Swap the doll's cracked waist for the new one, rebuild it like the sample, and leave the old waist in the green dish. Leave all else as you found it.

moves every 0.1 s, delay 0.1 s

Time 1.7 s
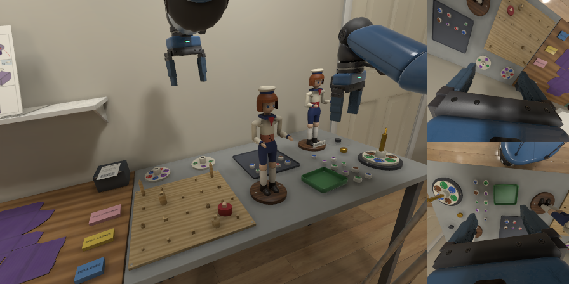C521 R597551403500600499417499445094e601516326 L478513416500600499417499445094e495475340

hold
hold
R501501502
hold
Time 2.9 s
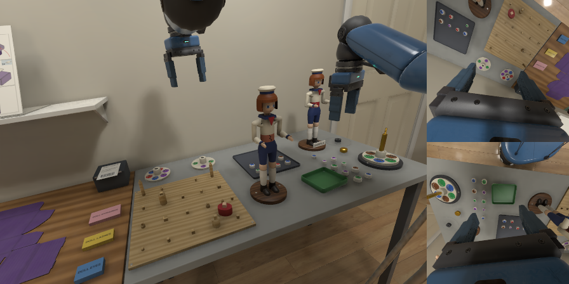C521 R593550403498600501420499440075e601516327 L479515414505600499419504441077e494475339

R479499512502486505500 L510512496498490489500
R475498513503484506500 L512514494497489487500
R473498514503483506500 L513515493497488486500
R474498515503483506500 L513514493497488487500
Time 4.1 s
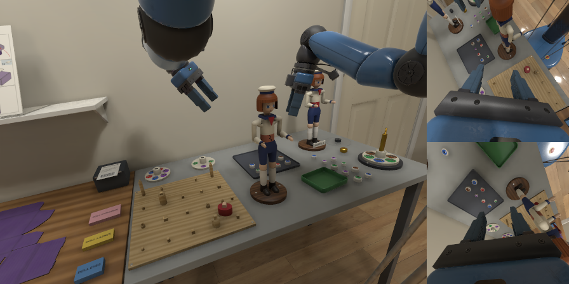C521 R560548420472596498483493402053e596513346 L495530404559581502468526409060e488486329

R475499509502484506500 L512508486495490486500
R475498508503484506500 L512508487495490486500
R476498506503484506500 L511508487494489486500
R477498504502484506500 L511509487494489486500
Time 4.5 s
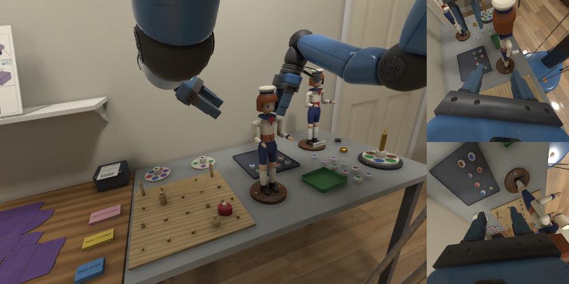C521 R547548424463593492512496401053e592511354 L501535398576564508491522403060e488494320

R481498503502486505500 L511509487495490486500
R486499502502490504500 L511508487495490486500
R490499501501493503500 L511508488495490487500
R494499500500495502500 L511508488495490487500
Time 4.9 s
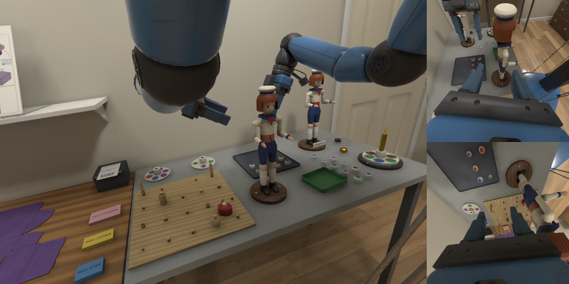C521 R540547425459591487529500404053e590509358 L506539393586548516511515402060e490500311

R497499500 L510508488495489487500
R499500500 L509508488495490487500
L507507490496492489500
L506505493496494491500
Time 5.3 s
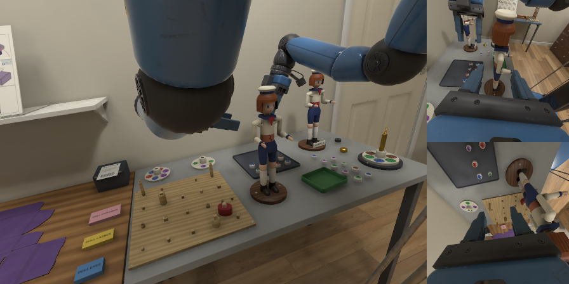C521 R539547425459590486531500405053e589509359 L510542388590534526526505403060e492505304

L504503495497496494500
L502502497499497497500
L501501499
hold
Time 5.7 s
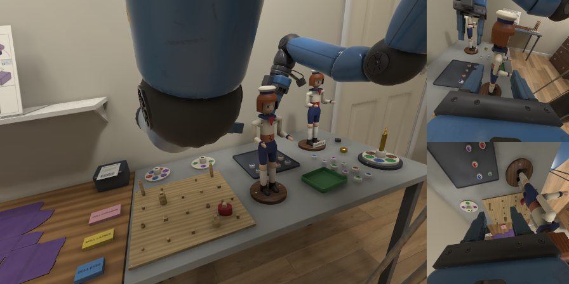C521 R539547425459590486531500405053e590509358 L512543387591527531532500405060e494507300

hold
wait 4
L506501501
L514504503
L524507507
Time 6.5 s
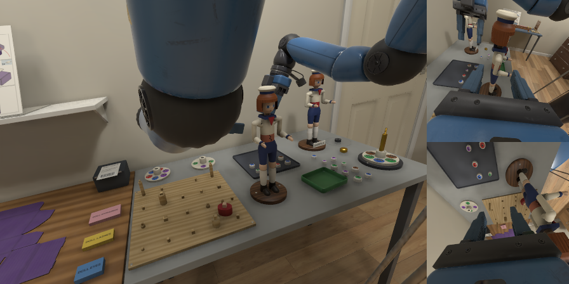C521 R539547425459590486531500405053e590509358 L513543387591528530532500405060e494507300

L533510510
L537511511500501500500
L536510510
L530508509
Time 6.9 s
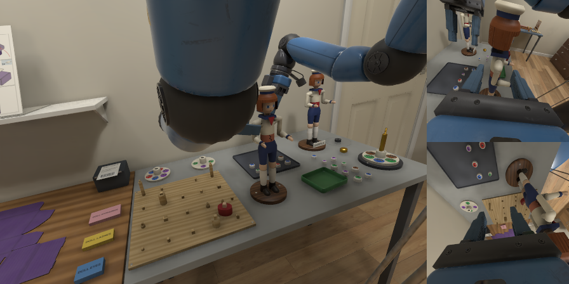C521 R540547425459590486531500405053e590509358 L528548392592527529530500405060e499507303

L524507507
L515504504
L508502502
hold
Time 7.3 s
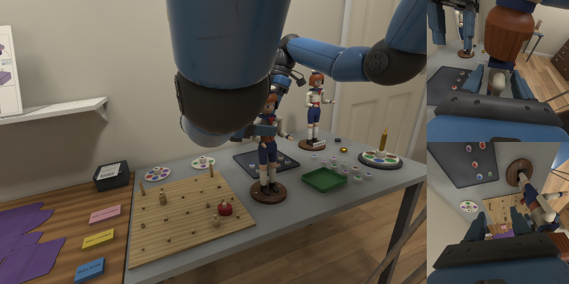C521 R540547425459590486531500405053e590509358 L537551395592527529530500405060e501506305

L501500500
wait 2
L500500500500500500464
L501500501
hold
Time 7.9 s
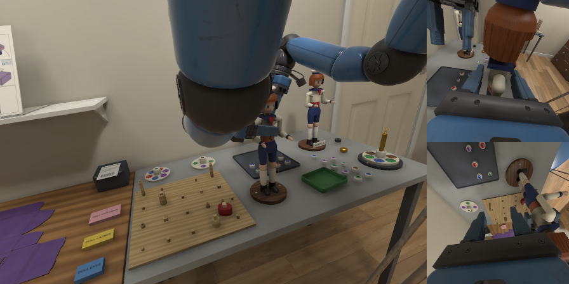C521 R539547425459590486531500405053e590509358 L537551395592528529531500405060e502506305

hold
hold
L500500499
hold
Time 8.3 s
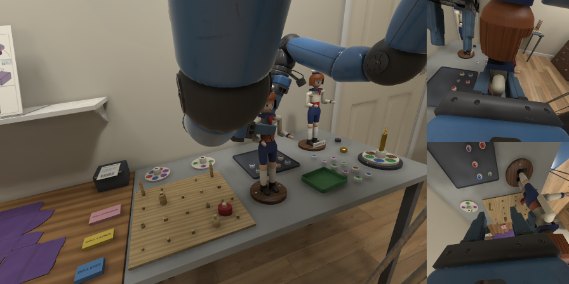C521 R539547425459590486531500405053e590509358 L538551395591528530531500405034e502506306

hold
hold
L500497500
L500493500
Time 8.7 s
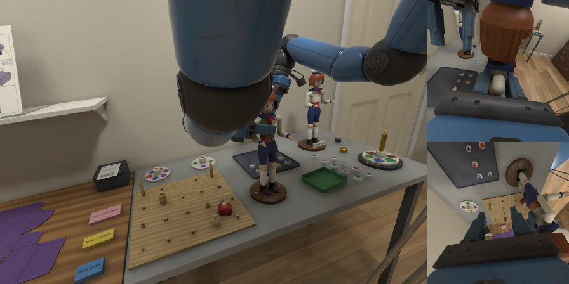C521 R540547425459590486531500405053e590509358 L538551395591527530531500405034e502506305

L500486500
L500480500
L497474500
R500498496 L492471501
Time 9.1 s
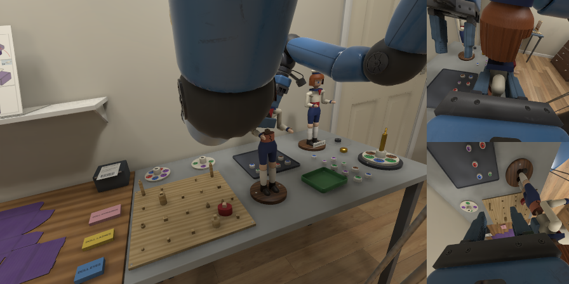C521 R539547425459590486531500405053e590509358 L537543395591528530531500405034e502508303

R497495480502499501500 L477474503
R494493463 L461480505500499499500
R493494452501499500500 L450487504500497499500
R492498449501499500500 L447492503500495500500
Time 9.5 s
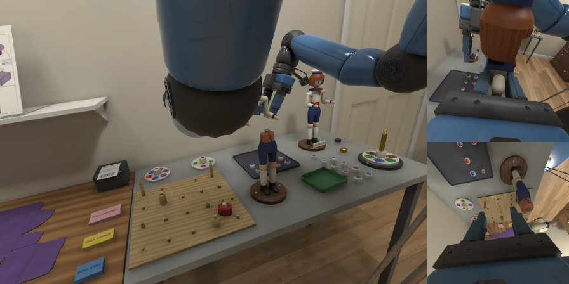C521 R538545414458590488532502405053e591512351 L525535397591527531532500405034e499507304

R493507454499501500500 L446494503500494500500
R494515464498502500500 L446495503500494500500
R495520479498501500500 L446496504500494500500
R495521491 L450496504500494500500
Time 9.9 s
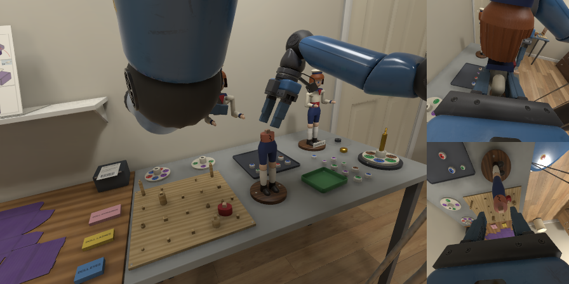C521 R536549396459590488530501405053e596515335 L500532397588527539540500408034e489503306

R495518497499500501500 L467497503
R497514499 L485498502
R499510499
R500506499
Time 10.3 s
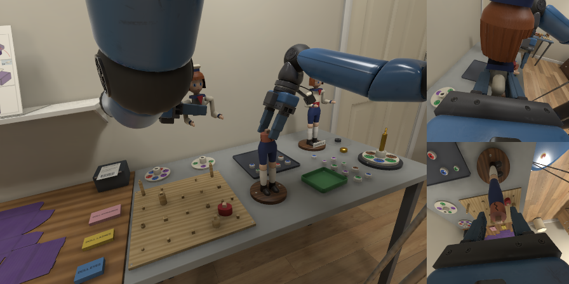C521 R534557394458590487530500405053e597516333 L488531398587527542544500410034e482499309

hold
hold
hold
L499500500
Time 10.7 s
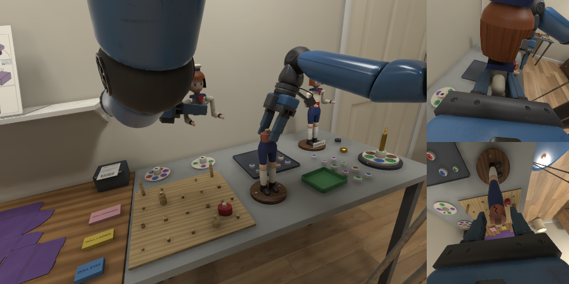C521 R534558394458590487530500405053e597516333 L488531398586527542544500410034e482499309

hold
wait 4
L501499500
hold
hold
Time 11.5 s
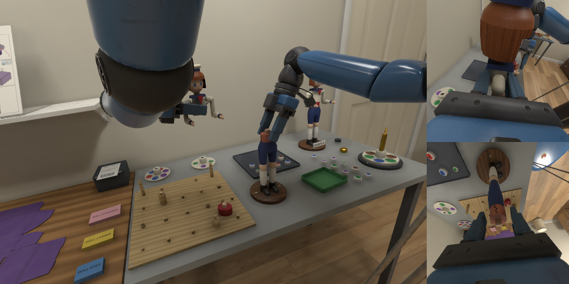C521 R534558394458590487530500405053e597516332 L488531398586527542544500410034e482499309

hold
R500500499500500500470
R500499499
hold
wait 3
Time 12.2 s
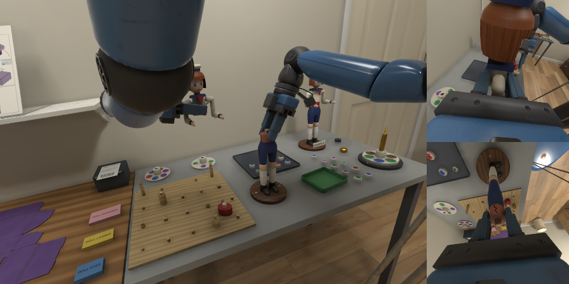C521 R534558394458590487530500405032e597516332 L488531398586527542544500410034e482499309

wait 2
R501497500
R501493500
R501487500
R504484500500501500500
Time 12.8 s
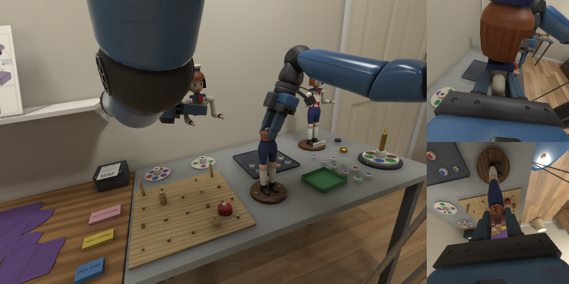C521 R534557394458590487530500405032e597516333 L488531398586527542544500410034e482499309

R514487501501505501500
R526492503502509501500
R536502506502512502500 L501498499
R541512507501514502500
